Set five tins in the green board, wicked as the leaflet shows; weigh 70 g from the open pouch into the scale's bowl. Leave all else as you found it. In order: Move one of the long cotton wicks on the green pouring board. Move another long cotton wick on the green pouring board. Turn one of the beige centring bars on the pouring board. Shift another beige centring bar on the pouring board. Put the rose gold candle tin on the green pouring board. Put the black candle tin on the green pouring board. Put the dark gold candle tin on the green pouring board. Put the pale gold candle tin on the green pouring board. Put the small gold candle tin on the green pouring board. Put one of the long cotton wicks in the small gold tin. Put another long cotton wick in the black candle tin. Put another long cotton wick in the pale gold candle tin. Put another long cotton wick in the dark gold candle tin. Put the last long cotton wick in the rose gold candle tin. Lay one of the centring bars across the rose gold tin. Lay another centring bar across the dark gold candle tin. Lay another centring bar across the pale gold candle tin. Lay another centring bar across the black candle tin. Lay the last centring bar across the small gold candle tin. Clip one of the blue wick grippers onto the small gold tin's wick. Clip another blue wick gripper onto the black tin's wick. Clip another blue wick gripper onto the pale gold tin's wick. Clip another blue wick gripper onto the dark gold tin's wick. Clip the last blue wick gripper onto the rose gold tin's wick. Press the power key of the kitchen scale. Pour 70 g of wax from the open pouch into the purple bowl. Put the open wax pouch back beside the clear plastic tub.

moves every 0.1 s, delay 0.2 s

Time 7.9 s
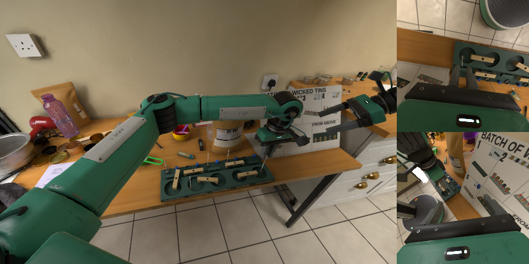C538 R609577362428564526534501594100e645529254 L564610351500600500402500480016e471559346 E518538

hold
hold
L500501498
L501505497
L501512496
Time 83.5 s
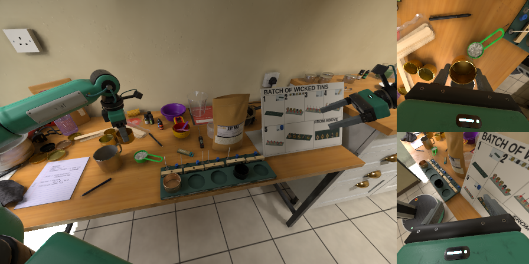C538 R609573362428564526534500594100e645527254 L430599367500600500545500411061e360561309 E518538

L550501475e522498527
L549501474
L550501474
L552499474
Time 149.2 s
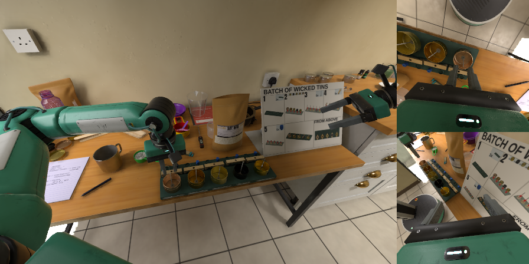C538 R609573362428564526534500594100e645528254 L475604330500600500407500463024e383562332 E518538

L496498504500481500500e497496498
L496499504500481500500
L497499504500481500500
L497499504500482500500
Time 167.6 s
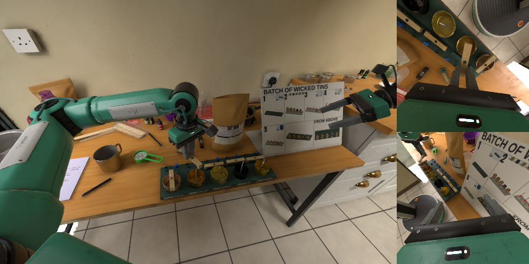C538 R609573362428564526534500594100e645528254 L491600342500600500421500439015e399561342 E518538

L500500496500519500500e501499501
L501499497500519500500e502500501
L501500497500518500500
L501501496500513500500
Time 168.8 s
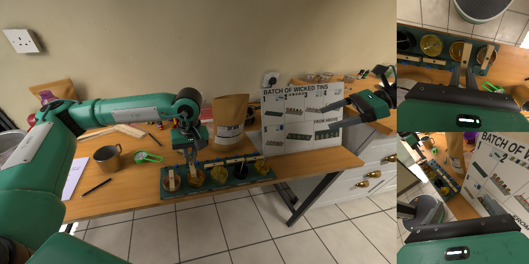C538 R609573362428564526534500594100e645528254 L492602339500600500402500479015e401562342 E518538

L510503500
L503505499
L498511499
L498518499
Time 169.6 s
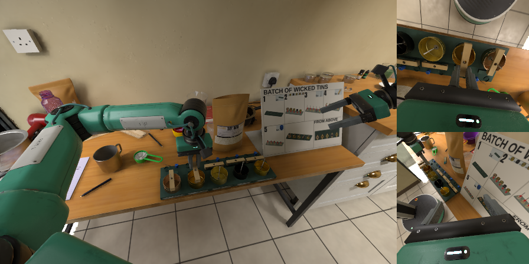C538 R609573362428564526534500594100e645528254 L496611339500600500402500479015e404566343 E518538

hold
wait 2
L500500499
L501501499
L501503499
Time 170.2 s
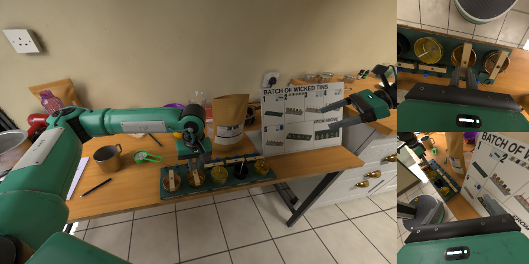C538 R609573362428564526534500594100e645528254 L496614339500600500402500479015e403568343 E518538

L500504500
L499504500
L499504500
hold
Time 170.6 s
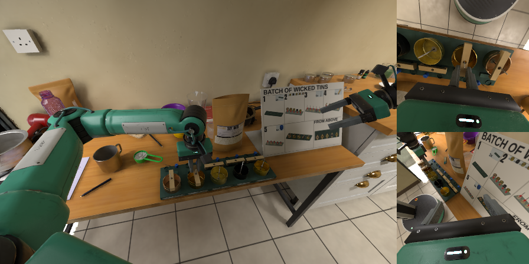C538 R609573362428564526534500594100e645528254 L496616339500600499402500479015e403569343 E518538

hold
L500500499500500500514
L499500499500500500509
hold
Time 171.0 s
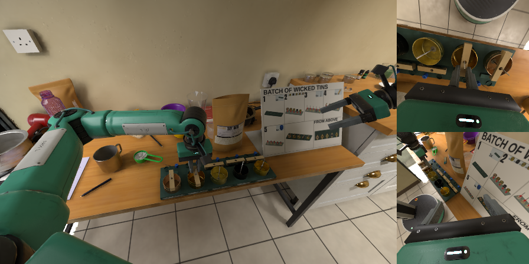C538 R609573362428564526534500594100e645528254 L496617340500600500402500479015e404569343 E518538

hold
L500497499
L500489499
L500480499
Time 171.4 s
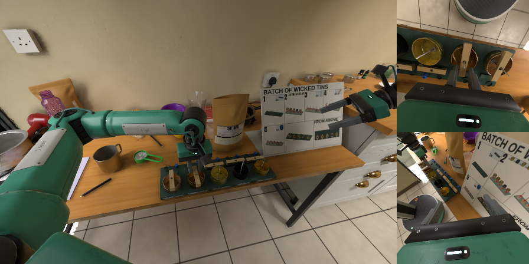C538 R609573362428564526534500594100e645528254 L496617339500600500402500479024e404569343 E518538

L499474498
L500474498500499500500e503485502
L501481499500493500500
L502489501500486500500
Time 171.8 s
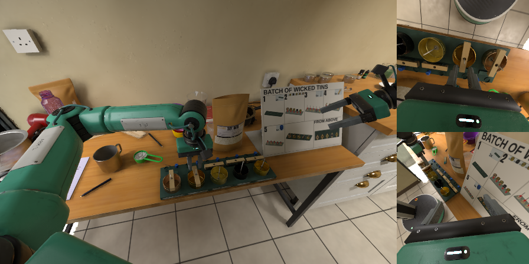C538 R609573362428564526534500594100e645528254 L496610339500600500402500479024e404566344 E518538

L503494503500482500500
L504496504500481500500
L504497504500481500500
L504498503500481500500
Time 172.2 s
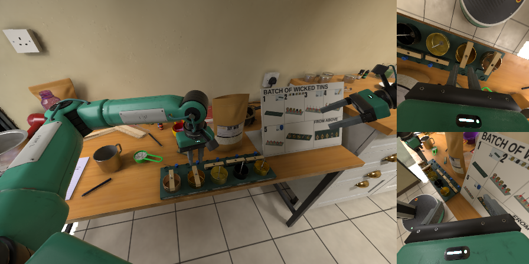C538 R609573362428564526534500594100e645528254 L497604340500600500407500463024e405563344 E518538

L504498503501482500500
L504498504501482500500
L505499505500481499500
L505499504500481499500
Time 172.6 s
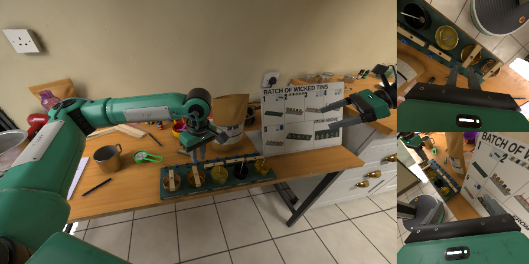C538 R609573362428564526534500594100e645528254 L499603342500600500423500436024e408562345 E518538

L505499503500482500500
L505499504500482500500
L506500504500482500500
L506500503500481500500e507496503
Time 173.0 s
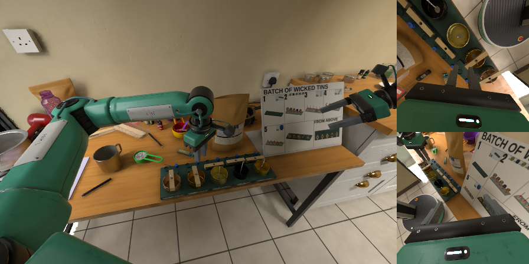C538 R609573362428564526534500594100e645528254 L501603344500600500441500419024e409562346 E518538

L505500503501481500500
L505499503501482500500
L505500503500482500500
L505500504500481500500
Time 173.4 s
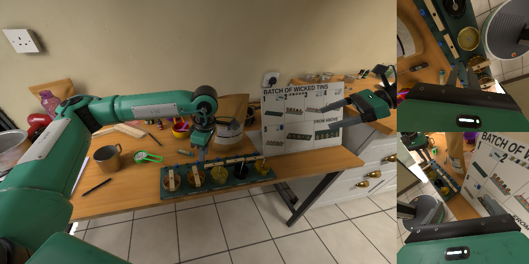C538 R609573362428564526534500594100e645528254 L504603346500600500468500405024e412561347 E518538

L505500504500481500500
L504500504500482499500
L504501504500482499500
L504502504501482500500
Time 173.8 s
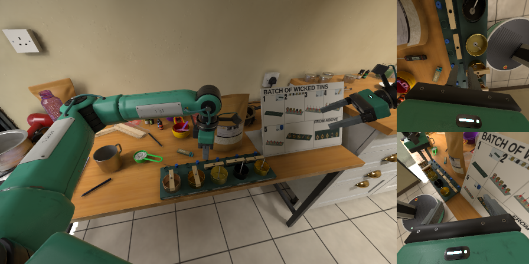C538 R609573362428564526534500594100e645528254 L507604347500600500495500400024e415561347 E518538

L506507505501486500500
L507513505500491500500
L505520503
L503524501500499500500
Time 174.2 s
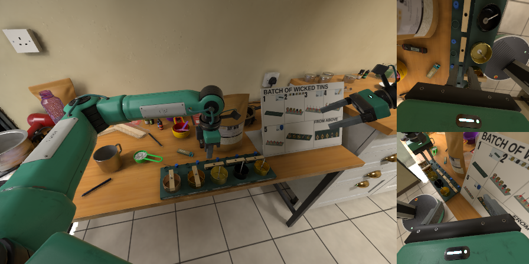C538 R609573362428564526534500594100e645528254 L509606350500600500518500402024e417562348 E518538

L501518500
L499509500
L499502499
hold
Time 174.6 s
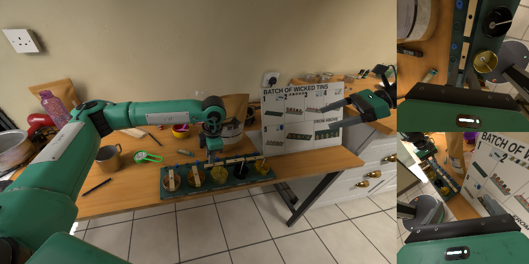C538 R609573362428564526534500594100e645528254 L511614351500600500520500402024e418566348 E518538

hold
hold
L498501500
L497504500
L497509499
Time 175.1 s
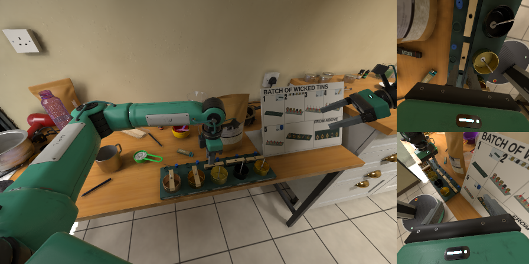C538 R609573362428564526534500594100e645528254 L511615351500600500520500402024e418566348 E518538

L498514499
L499517499
L499517499
L499511499
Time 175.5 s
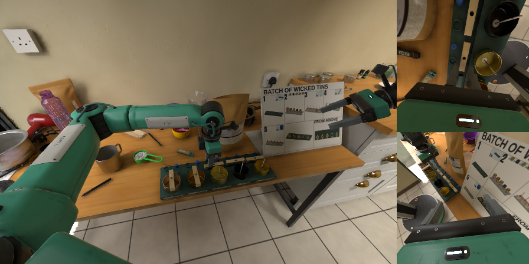C538 R609573362428564526534500594100e645528254 L510619351500600500520500402024e417568348 E518538

L499505499
L499502499
hold
hold
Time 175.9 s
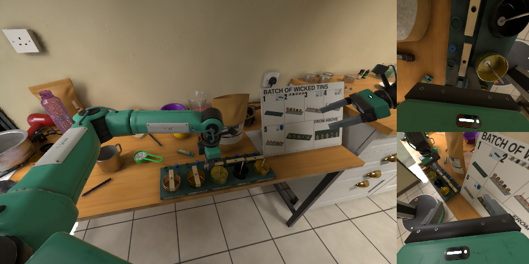C538 R609573362428564526534500594100e645528254 L510624350500600500520500402024e417571347 E518538

hold
L499499500500500500476
hold
hold
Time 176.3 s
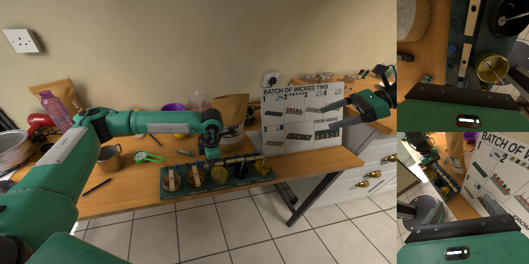C538 R609573362428564526534500594100e645528254 L510624350500600500520500402023e417571347 E518538

hold
L499495499
L499489499
L499477498
L499463497
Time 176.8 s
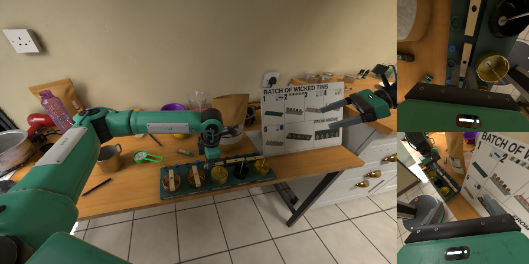C538 R609573362428564526534500594100e645528254 L510623351500600500520500402015e417570347 E518538

L499457497
L500461495e504478502
L500472495500504500500
L500485496500511500500
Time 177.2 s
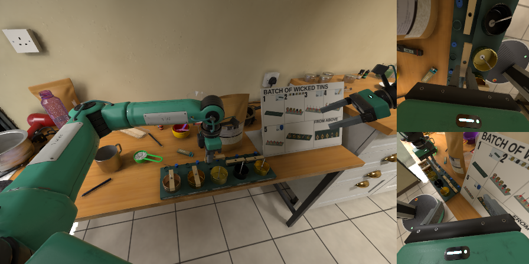C538 R609573362428564526534500594100e645528254 L510608350500600500520500402015e417562348 E518538

L499493498500516500500
L499496499500518500500
L500496499500518500500
L501496498500519500500
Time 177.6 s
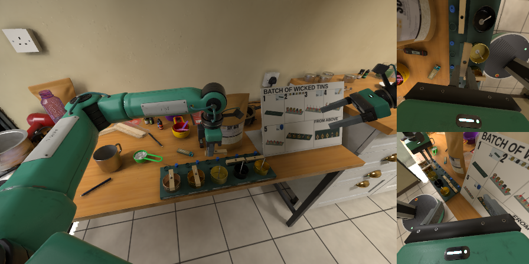C538 R609573362428564526534500594100e645528254 L510602348500600500503500400015e418559348 E518538

L501496498500519500500
L500496498500519500500
L500496498500519500500
L500497498500519500500
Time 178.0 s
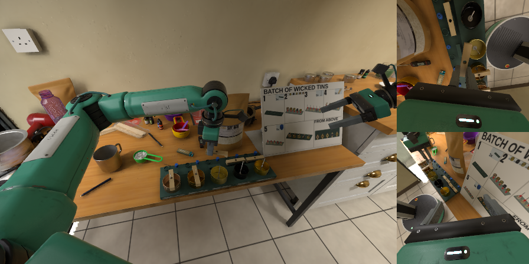C538 R609573362428564526534500594100e645528254 L510601348500600500476500403015e418559348 E518538

L500497499500519500500
L500497498500518500500
L500497497500518499500
L501498496500519499500
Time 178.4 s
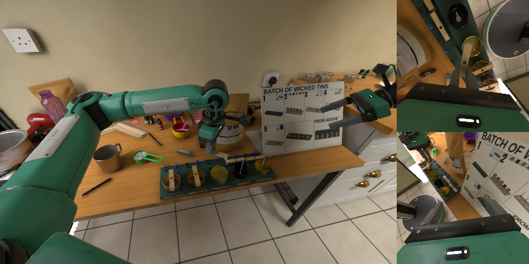C538 R609573362428564526534500594100e645528254 L511600348500600500453500412015e419559348 E518538

L501499496500519500500
L501500495500518500500
L501500496500519500500
L501499496500519500500
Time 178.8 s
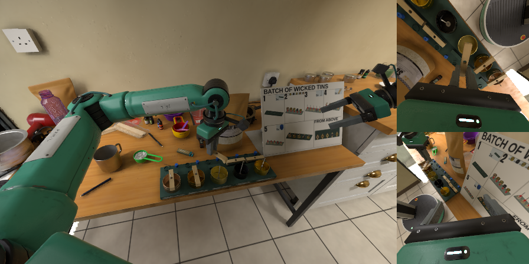C538 R609573362428564526534500594100e645528254 L511599346500600500428500430015e420560349 E518538

L501499496500519500500
L501499496500519500500
L500500496500518500500
L500500495500518500500
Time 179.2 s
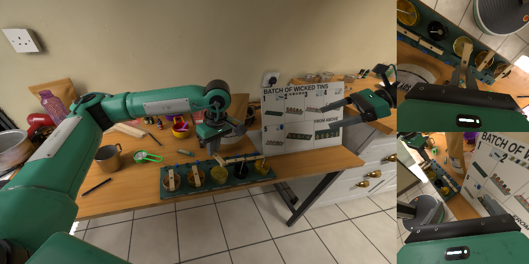C538 R609573362428564526534500594100e645528254 L512599345500600500412500453015e421560349 E518538

L500501495500516500500e501500501
L500504495500511500500e501500501
L500505496500506500500
L500504497
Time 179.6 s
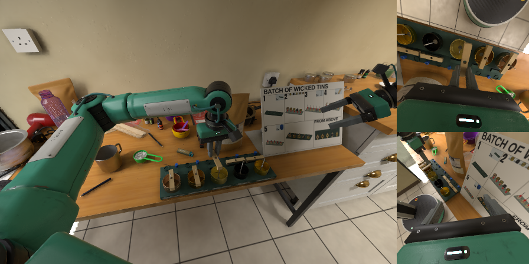C538 R609573362428564526534500594100e645528254 L513600343500600500403500476015e421561349 E518538

L501502498
hold
L499499499
hold
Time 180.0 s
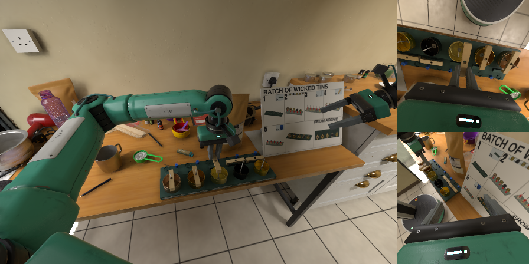C538 R609573362428564526534500594100e645528254 L513602342500600500402500480015e422561349 E518538

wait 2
L507501500
L514503501
L512504501
L504505500
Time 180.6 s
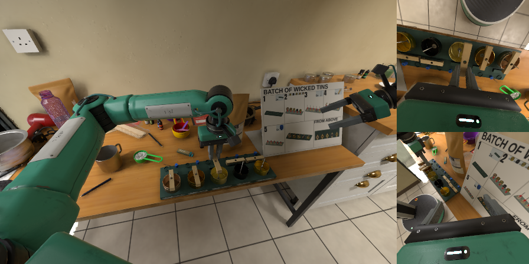C538 R609573362428564526534500594100e645528254 L515602342500600500402500479015e425561350 E518538

L499511499
L498517498
L499521499
L500520500
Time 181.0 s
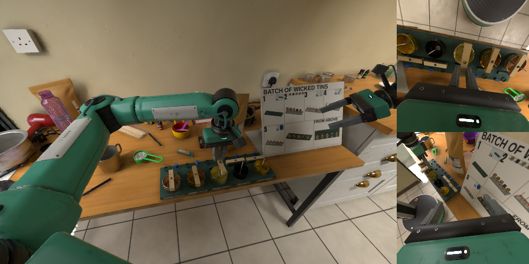C538 R609573362428564526534500594100e645528254 L517606343500600500402500479015e425564350 E518538

L499514500
L499506499
L499501499
hold
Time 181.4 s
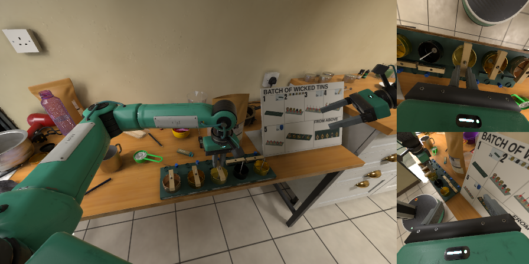C538 R609573362428564526534500594100e645528254 L517614343500600500402500479015e425567349 E518538

hold
L499501500
L499502501
L499503501
L499504500
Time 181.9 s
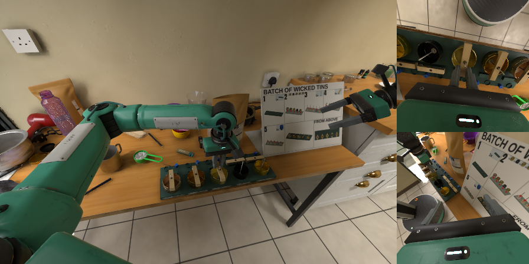C538 R609573362428564526534500594100e645528254 L517614343500600500402500479015e425568349 E518538

L499504500
L499503500
hold
hold
